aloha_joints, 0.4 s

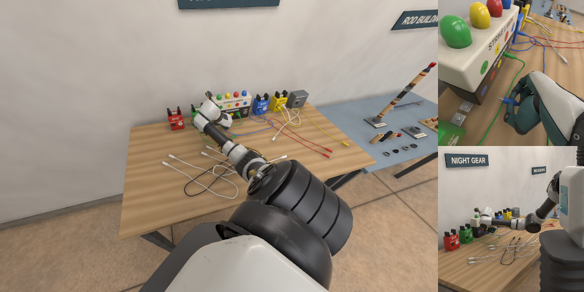R joints 21 34 75 -5 -93 122, 448 -599 34, 38 -14 -91, -57 -81 -12, 1, tips 17 34 107, 19 55 108, 7 45 62, -10 43 56, -22 42 51. Torso joints 378. Base. Head -51 49. Camera 49 -67 627, 40 -51 -76, -78 -62 1
[0.362, 0.597, 1.312, -0.080, -1.624, 2.138, 0.01, 0.017, 0.034, 0.107, 0.019, 0.055, 0.108, 0.007, 0.045, 0.062, -0.010, 0.043, 0.056, -0.022, 0.042, 0.051, 0.378, 0.000, 0.000, 0.000, -0.898, 0.849]

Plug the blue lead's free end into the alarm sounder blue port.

[0.554, 0.556, 1.056, -0.142, -1.599, 2.098, 0.01, 0.018, 0.041, 0.103, 0.020, 0.049, 0.105, 0.007, 0.045, 0.062, -0.010, 0.043, 0.056, -0.021, 0.042, 0.051, 0.378, 0.000, 0.000, 0.000, -0.897, 0.849]
